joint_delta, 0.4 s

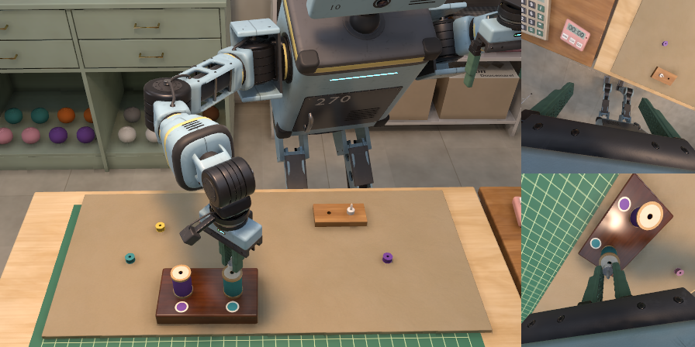R joints 136 48 -99 69 -81 97 -109, 606 -395 133, -1 0 -100, -76 -64 1, 16. L joints 160 36 -84 93 126 -115 68, 422 181 360, 0 0 -100, 0 -100 0, 110. Torso joints 351. Base. Camera 1319 -475 996, -73 14 -67, 19 98 0

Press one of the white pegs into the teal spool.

R499505500508499498503492 B500500500
